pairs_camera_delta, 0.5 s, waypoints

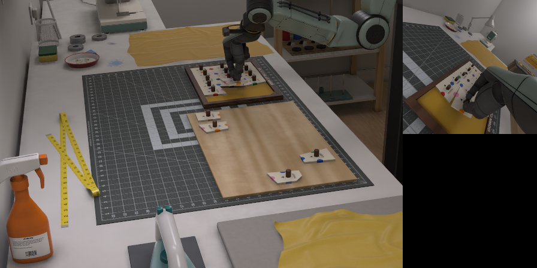R 103 -184 2036, 4 90 43, -37 -38 84, 0, tips 19 42 148, 22 68 150, 8 54 76, -13 51 68. Base. Camera 795, -5 -90 -44

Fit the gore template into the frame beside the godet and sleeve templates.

position x=-1 y=+16 z=+19 rotation rx=+0.9 ry=+5.8 rz=+2.2 thumb thumb_x=+2 thumb_y=+9 thumb_z=-2 index index_x=+2 index_y=-9 index_z=-3 middle middle_x=+0 middle_y=+0 middle_z=+0 ring ring_x=+0 ring_y=+0 ring_z=+0 | base forward=+0 left=+0 turn_left=+0.0
